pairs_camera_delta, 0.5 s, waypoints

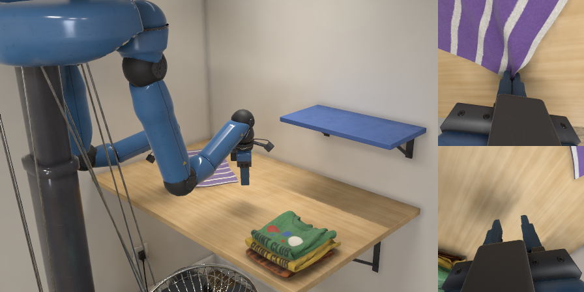R 92 113 1750, 6 88 47, 6 -47 88, 37. L -178 139 1924, 0 89 46, 42 42 -80, 6. Base. Camera 815, -4 -94 -34

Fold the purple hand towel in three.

R: position x=+0 y=+0 z=+0 | L: position x=-19 y=+13 z=-34 rotation rx=+0.2 ry=+2.4 rz=+0.9 grip=+1 | base forward=+0 left=+0 turn_left=+0.0
